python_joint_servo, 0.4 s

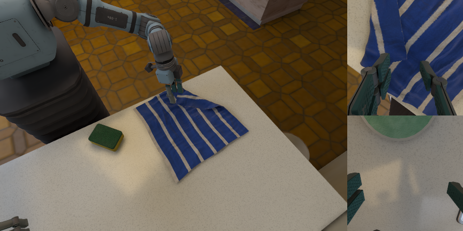R joints 70 0 45 0 -115 0, 553 -212 77, 0 0 -100, 0 -100 0, 120. L joints 17 59 113 57 -108 58, 368 426 47, 20 9 -97, 63 -78 6, 46. Torso joints 488. Camera 758 193 678, -43 25 -87, 52 85 -1
right.servo_j([1.217, 0.000, 0.792, 0.000, -2.010, 0.001])
right.gripper.move(0.120)
left.servo_j([0.297, 1.027, 1.974, 1.002, -1.891, 1.006])
left.gripper.move(0.046)
torso.move(0.488)

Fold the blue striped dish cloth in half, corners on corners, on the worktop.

right.servo_j([1.218, 0.000, 0.790, 0.000, -2.009, 0.001])
left.servo_j([0.313, 0.980, 1.905, 0.968, -1.890, 0.649])
left.gripper.move(0.039)
